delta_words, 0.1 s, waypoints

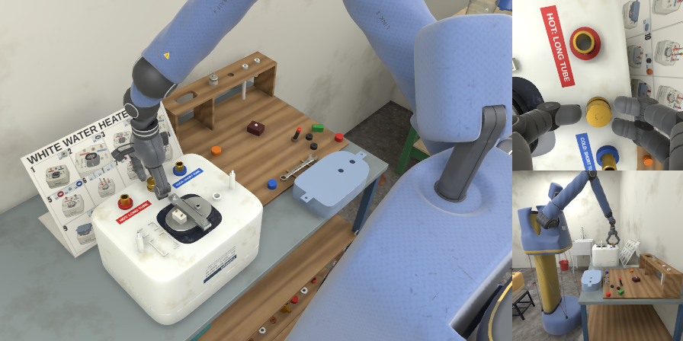R -201 898 853, 0 100 4, -54 -3 84, 37, tips 0 -31 158, 15 28 160, -15 29 160. Base. Camera 1113, 5 70 71, 100 -7 0

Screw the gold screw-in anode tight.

R right 0 ccw 10 close 7t500506500i500495500m500495500 B500500500
